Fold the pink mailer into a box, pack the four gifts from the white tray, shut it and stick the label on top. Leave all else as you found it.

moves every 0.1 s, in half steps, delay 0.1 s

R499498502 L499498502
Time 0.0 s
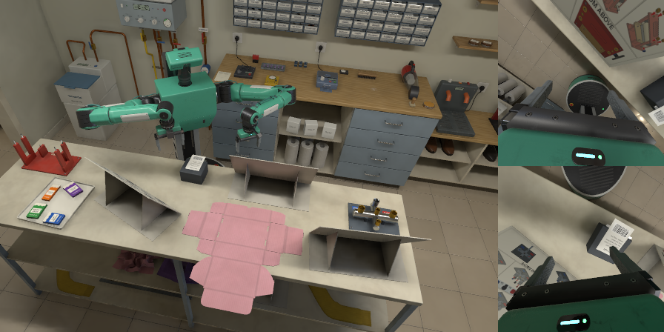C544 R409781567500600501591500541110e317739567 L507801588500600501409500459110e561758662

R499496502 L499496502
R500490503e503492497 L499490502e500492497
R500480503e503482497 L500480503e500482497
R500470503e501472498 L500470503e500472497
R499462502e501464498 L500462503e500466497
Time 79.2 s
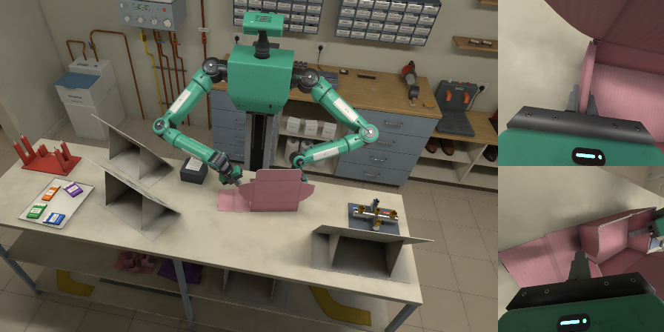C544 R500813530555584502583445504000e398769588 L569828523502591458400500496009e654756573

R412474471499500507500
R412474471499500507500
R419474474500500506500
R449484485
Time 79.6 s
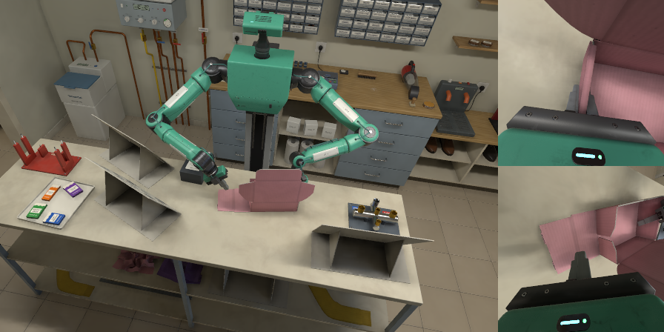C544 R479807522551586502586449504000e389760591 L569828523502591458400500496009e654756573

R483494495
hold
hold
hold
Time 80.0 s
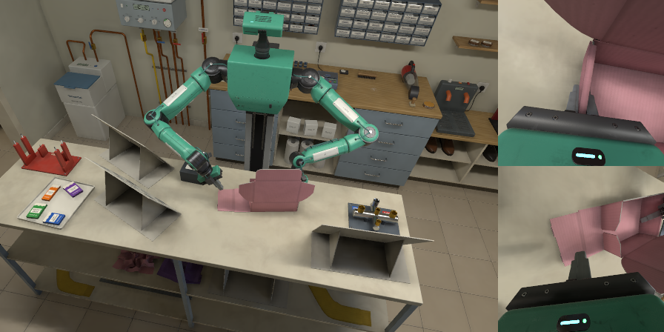C544 R477807521550586502586450504000e388759591 L569828523502591458400500496009e654756573

hold
hold
R502500501
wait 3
R483518504 L502504501499500504500
R465538504 L502504501498500509500
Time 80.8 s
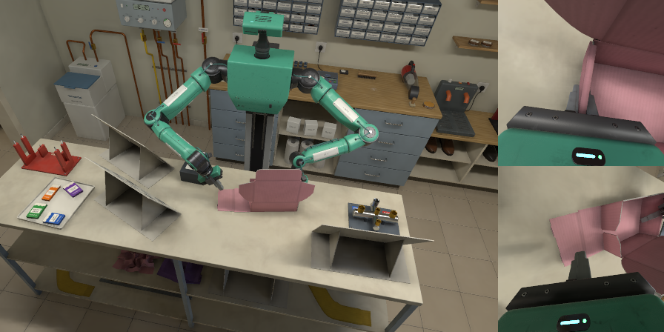C544 R477807521550586502586450504000e388759591 L569828523502591458400500496009e654756573

R456548504 L502504501499500510500
R460548503 L502504501498500511500
R472554502 L502504501498500511500
R486554504 L502504501498500509500e509492505
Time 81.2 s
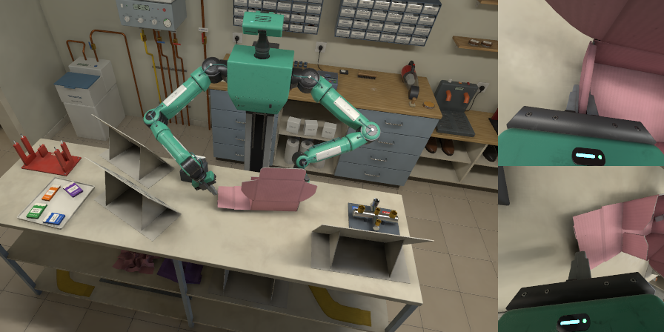C544 R468819521551586502586449504000e386763596 L569828523494591458400491496009e657755576

R510548504 L502504501498500506500
R528536501
R538520502
R536506502
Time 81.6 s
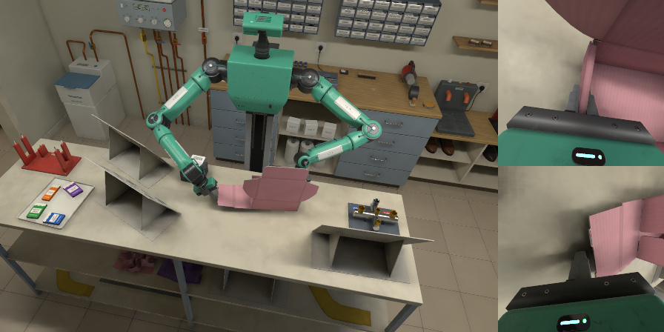C544 R472828521551586502586449504000e390767595 L569828523492590458401489496009e658754576

R520502501
R506496502 L500504500498500499500
R510468504 L499504502498500493500
R520438501 L499504502499500489500
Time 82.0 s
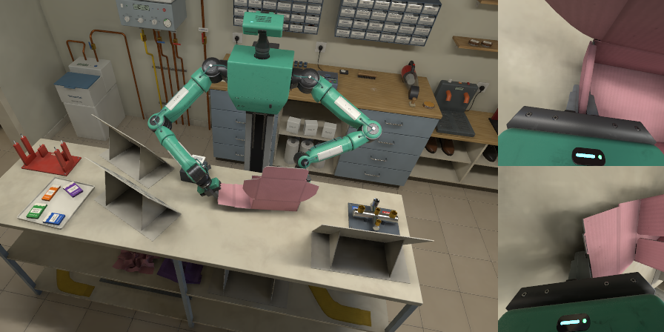C544 R475825522550586502586450504000e391767594 L569828523494591458401491496009e657754576

R531426501 L499504502499500486500
R537428500 L499504502499500486500
R541438501
R544446501
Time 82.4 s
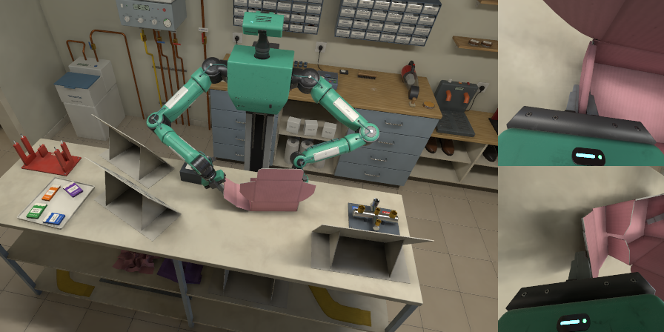C544 R482812522550586502586450504000e391763591 L569828523501591458400499496009e654756573

R548454502 L502504501498500499500
R552458501
R560466502
R568472501
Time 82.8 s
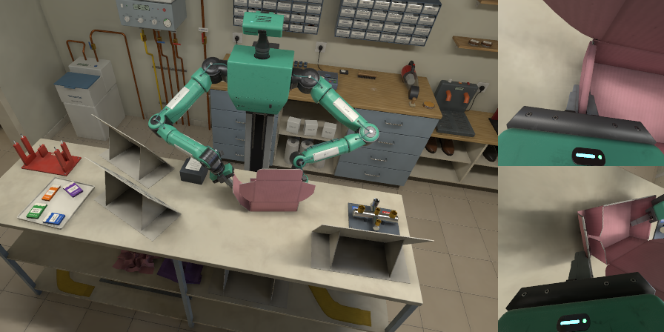C544 R494802522550587502586450504000e397761583 L569828523501591458400499495009e654756573

R574476501
R571480501497500500540
R555496498492504501540 L499504502
R538514493484510500540
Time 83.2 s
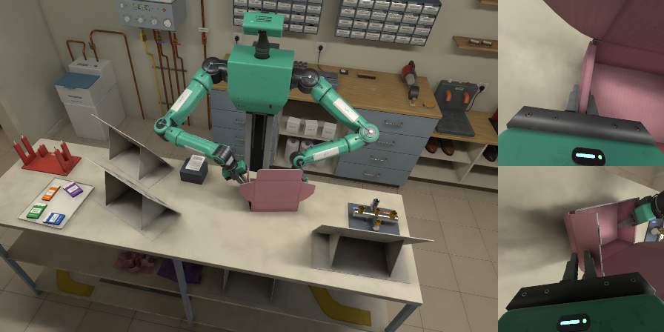C544 R508799522550587499587451504034e405761576 L569828523501591458400499495009e654756573

R526530491476514503540
R524538491472516508524
R529540491471514509500
R532538491470514513484
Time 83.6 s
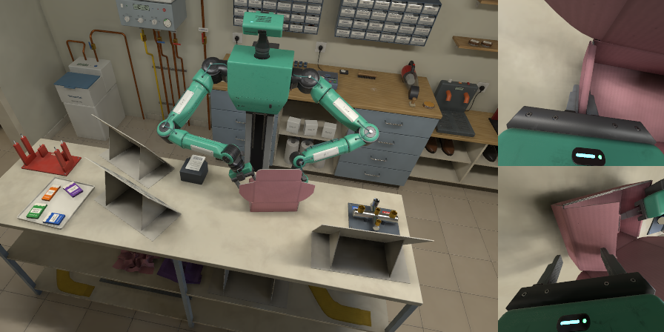C544 R514807520545586478589455504076e408766577 L569828523502591458400500495009e654756573

R532532491470512522500
R531522492475510526500
R518510495484506518500
R511506499
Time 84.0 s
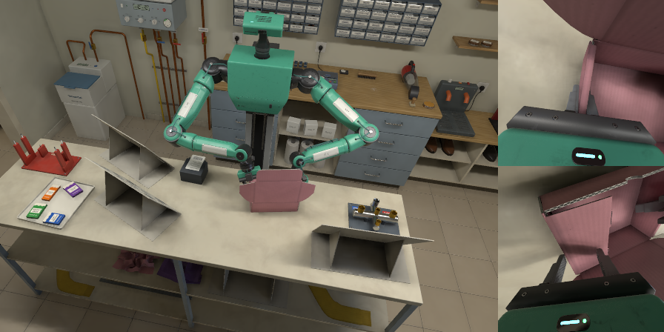C544 R519811518529587459595470504061e416768574 L569828523503591458400501494009e654756573

hold
hold
R507504501
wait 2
R509516502499500513500
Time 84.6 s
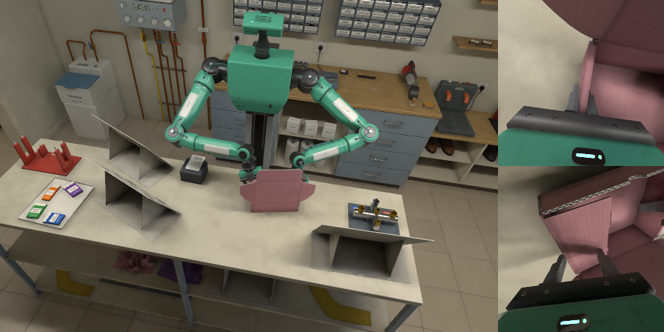C544 R519811518528587459596471504061e416768573 L569828523503591459400501494009e654756573

R509526502499500531500
R510532501501498538500
R507532501501498535497e559496472
R500530503500498521500
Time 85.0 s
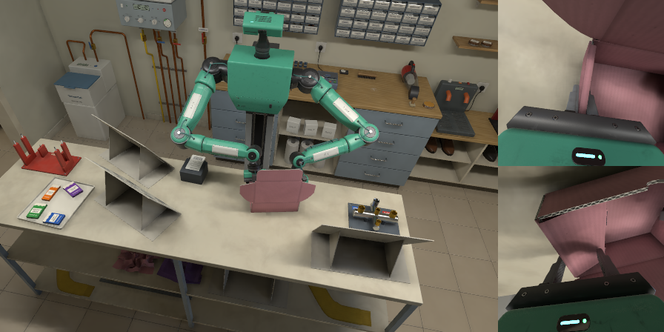C544 R520816518504590457600498504060e428765566 L569828523503591459400501494009e654756573

R493528505502498504484
R488526505501500498500
R489524504503500497490
R485518502501500498487
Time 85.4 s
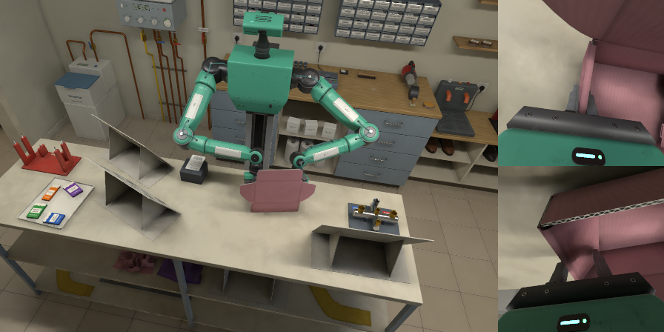C544 R517819518501590457600501504040e427766567 L570828523503591459400501495009e654756573

R485514502501500498490 L493504502
R479508503501500498490
R476504503500500500490
R480504501502502501490
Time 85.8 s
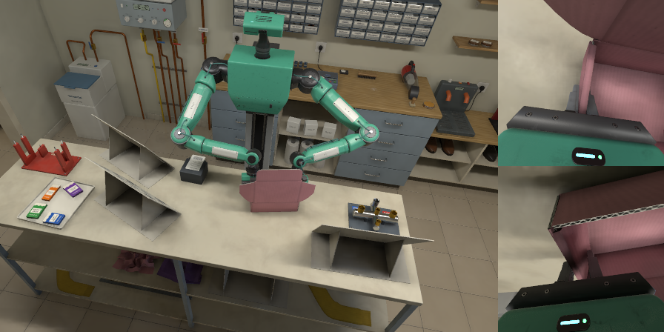C544 R514821518503590457600499505023e423766569 L569828523502591458400500495009e654756573

R484504500502502504490
R487506499500502506490
R490506499500502506490
R490506499500502506490
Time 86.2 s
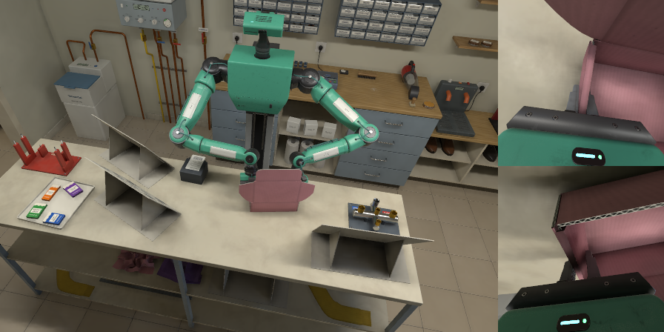C544 R514821518505590457600497505019e422766569 L569828523502591459400500495009e654756573

R490506499502502507491
R490506499501502508491
hold
hold
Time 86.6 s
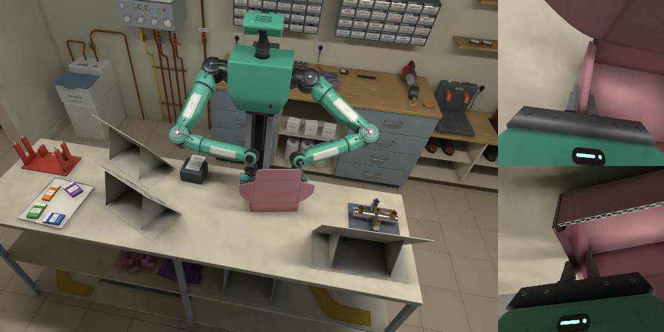C544 R514821518505590458600497505018e422766569 L569828523502591459400500495009e654756573

hold
R499498502500500500500
hold
R499500502
hold
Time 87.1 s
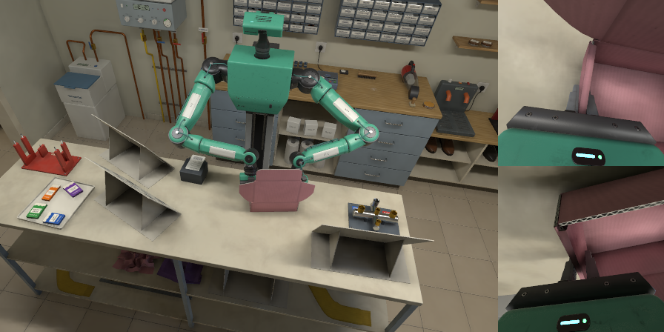C544 R513820518506590458600496505016e422766570 L569828523502591459400500495009e654756573

hold
R499498502500500500500
hold
hold
hold
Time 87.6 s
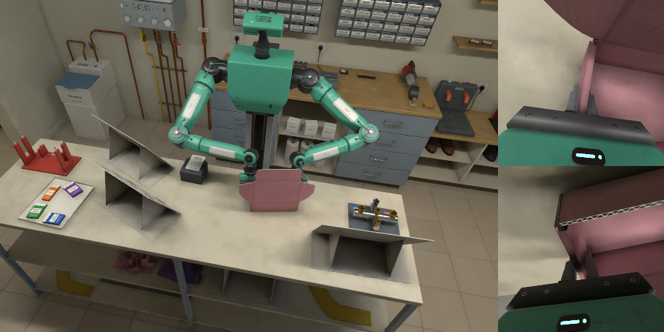C544 R513820518506590457600496505016e421766570 L569828523502591459400500495009e654756573

R502500501500500500510
R502500501500500500507
hold
R496498502500500503497
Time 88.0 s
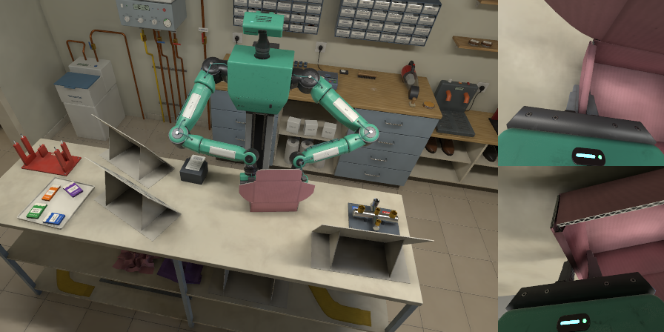C544 R514820518506590457600495505023e422766570 L569828523502591459400500495009e654756573

hold
R499498502500500500500
R499500502
R494510500500500503500
R490520502501500508500
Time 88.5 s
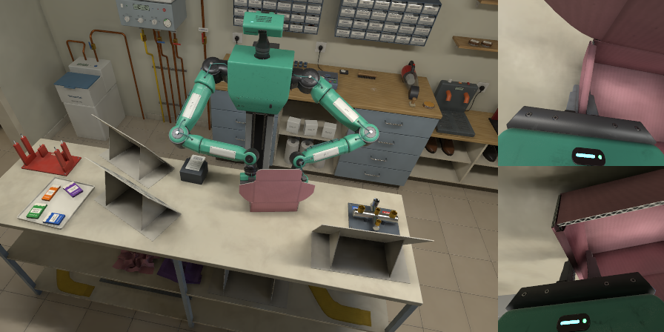C544 R514821518505590458600496505020e422766570 L569828523502591459400500495009e654756573

R492524503
R492526503
R492524503500502503479
R490514502
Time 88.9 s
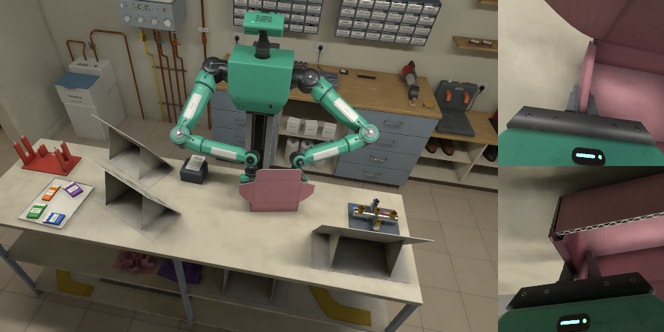C544 R514824518503590457600499505021e423767570 L569828523502591459400500495009e654756572

hold
hold
hold
hold
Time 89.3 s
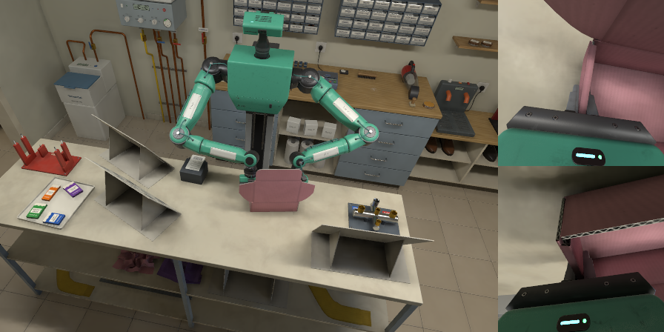C544 R512824518502590457600499505009e422767570 L569828523502591459400500495009e654756573

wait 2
R499512504502500501508
R498514506
R498518506
R499520504
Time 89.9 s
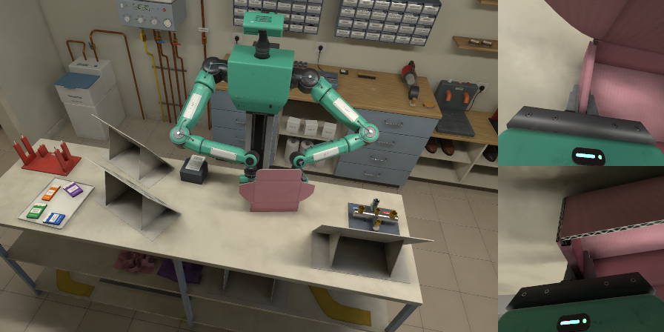C544 R512825518502590457600500505009e423767570 L569828523502591459400500495009e654756573

R499522504
R499524504
R499528504
R497528503
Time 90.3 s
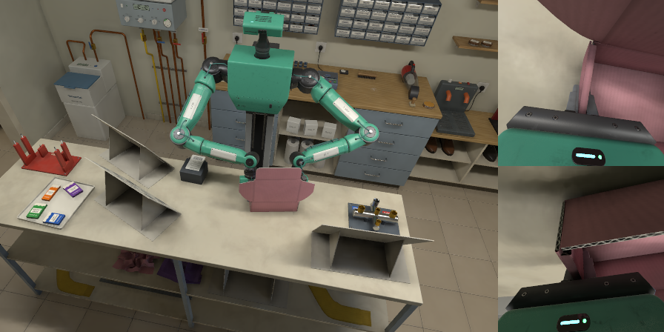C544 R513827519502590458600500505010e423768570 L569828523502591459400500495009e654756573

R497526503
hold
hold
hold
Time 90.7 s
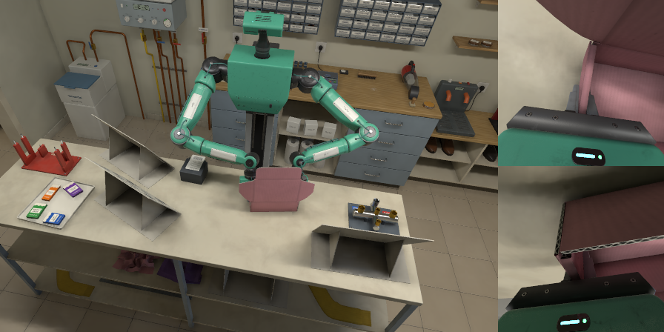C544 R512827519502591459600500505009e423768570 L569828523502591459400500495009e654756573

R499524502
R499524502497502500515
R498514506
R499500513
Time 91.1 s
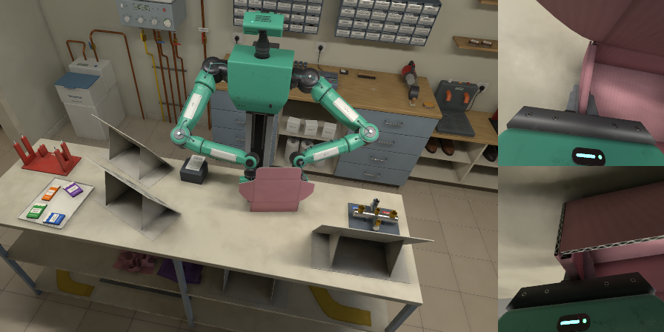C544 R512827519502591459600500505020e423768570 L569828523502591459400500495009e654756573

R499466531
R498428548e482486500
R498404554e480478496
R495402554497500500526e482472493
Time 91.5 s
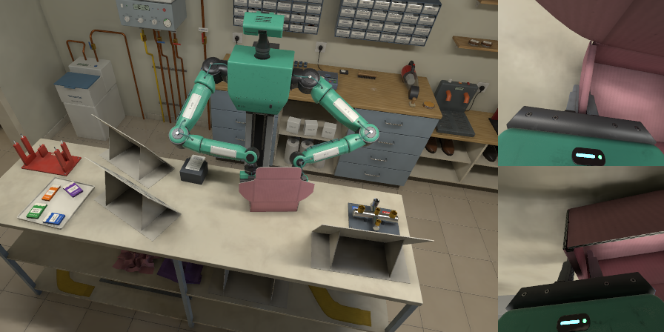C544 R512818526502591458600500504024e420765570 L569828523501591459400500496009e654756573

R468408549500500500500e462464501
R433414540e433460516 L499500502
R407420522505508497500 L502480501
R397424503508514494500 L507454501
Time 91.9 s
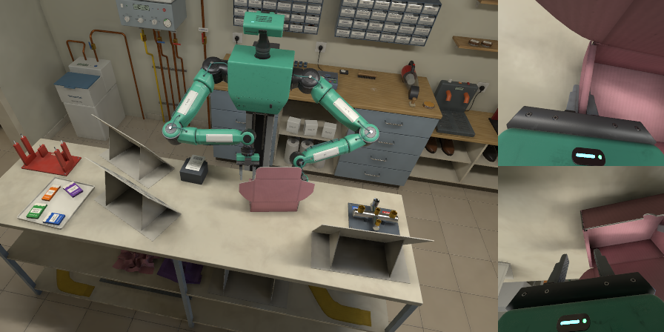C544 R505801534502591458600500505050e412759571 L569828523502591459400500495009e654756573

R394428490509516492500 L532434496
R394430484511516491500 L562430493
R394430484511518491500 L584438491
R394434487508518491500 L593450491500498500500
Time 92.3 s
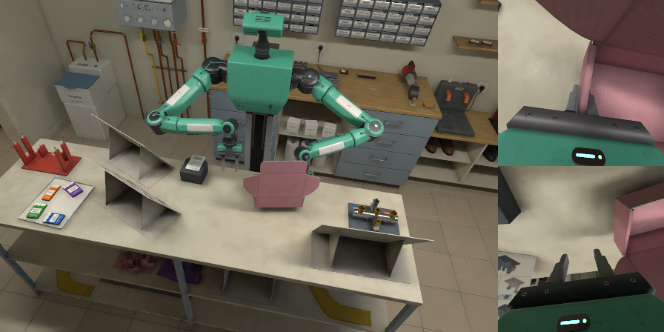C544 R480783531504593465599493492050e390746582 L578814521502591458400500496009e664745580

R390440495511520491500 L598458488
R387444505515524486500 L601460488500498500500
R386452518517530483500 L601462488
R386458528519534482500 L600462489499496502500
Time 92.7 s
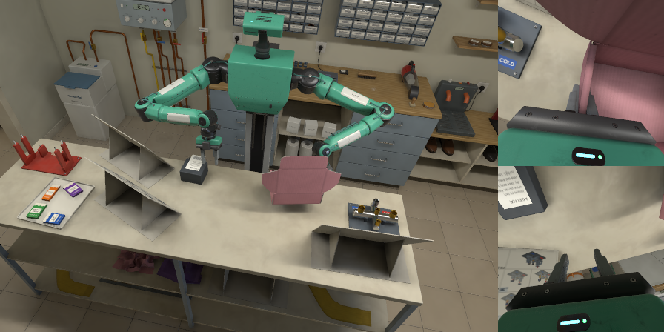C544 R460772530506596471597487478050e378740593 L597807519502591458400500495009e672734591

R383460533520536480500 L601462490
R385460535521536482500 L603464492500498500500
R386462536521536482500 L603466497
R388464535521534482500 L604468503500498500500
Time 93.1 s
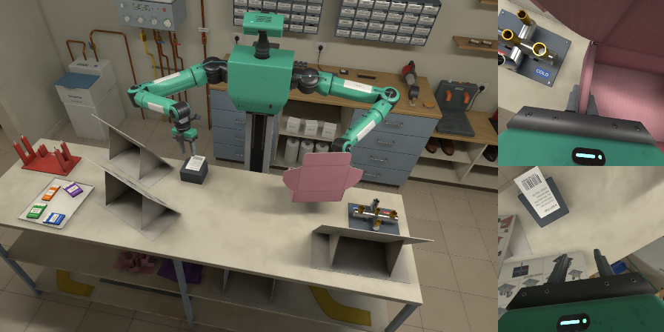C544 R432762536515598485583480448050e365732616 L622798517503591458400500493009e680719609

R388466537520534480500 L603474516500496500500
R388468540520536480500 L603478529500496500500e510456570
R387474547523540480500 L600482540500496500500
R389482551524542479500 L597486547500494500500
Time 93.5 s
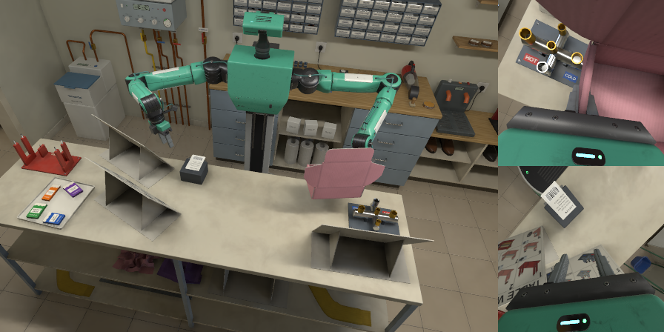C544 R408755543527596495562479425050e360726632 L644793521504591458400500491009e681708625

R392494557525546477500 L594494556500494500500
R395502560527546476500 L592496562
R395504562528546474500 L591496563500496500500
R395504562528546474500 L591498563500494500500
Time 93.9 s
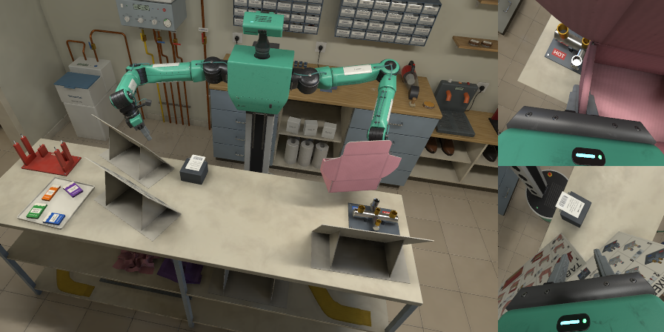C544 R387754553541591501534486407050e358723644 L662792532505591458401500489009e680700636

R394504561527548476500 L589498562
R396504561527546476500 L588496564500496500500e486474552
R396504561527546476500 L579496558500496500500
R399504558528548474500 L567498548500496500500
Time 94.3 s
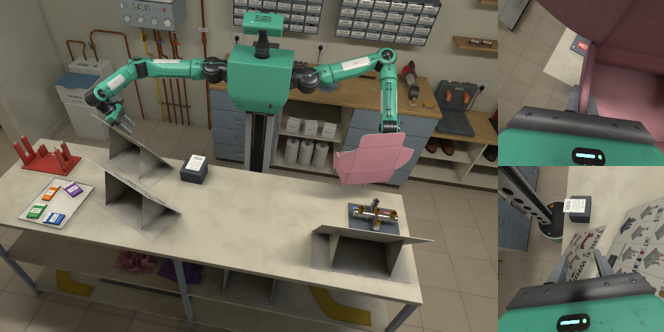C544 R361755567561580501495506400050e358719654 L683791547506591458401500485009e676691650

R404510555531552471500 L542498528
R415518545532556469500 L515498510
R439528534533558471500
R463534521533556471500 L499500502
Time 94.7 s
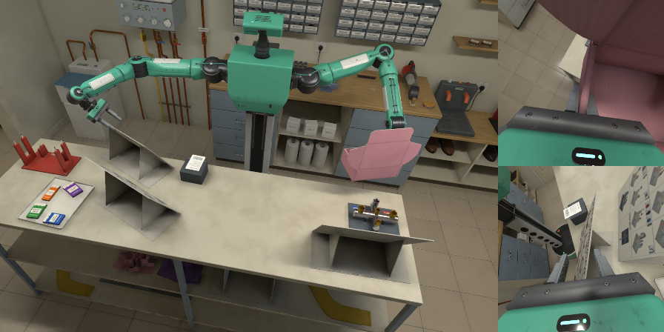C544 R341757577575565491461533414050e358720654 L690791552507591458401500484009e676691652

R484524512521536482500
R495508506
hold
R503498500500500500500
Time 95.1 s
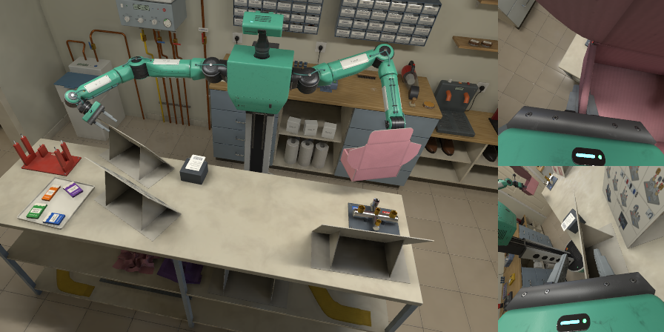C544 R337762579579558482448549430050e358720655 L690791552507591458401500484009e676691652

hold
R504502501
R523516498503496505500
R542532494508492512500
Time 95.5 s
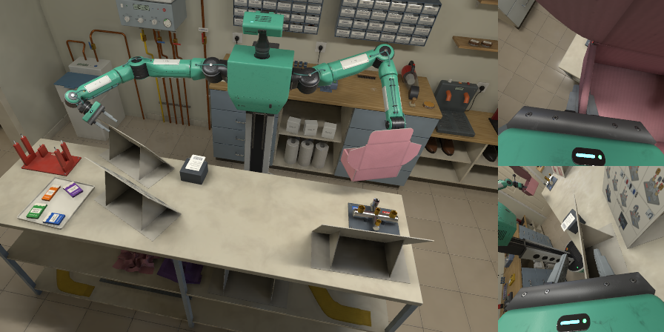C544 R338762578579559483448549430050e358720656 L690791552507591458401500484009e676691652

R545534494508490512500
R536528495508492509500
R521516497
hold
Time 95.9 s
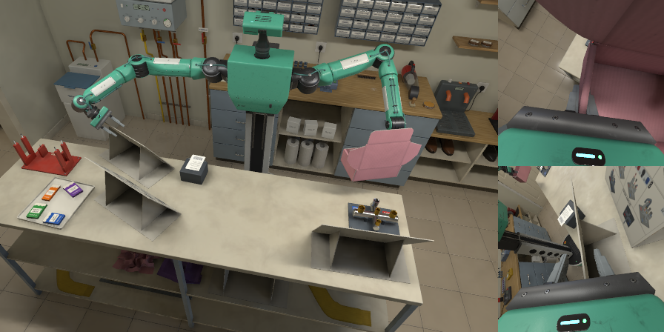C544 R346769577575566491449549429050e358719657 L690791552507591458401500484009e676691652

hold
R500498503499500502460
R502498504499500502460
R502498504500500500460
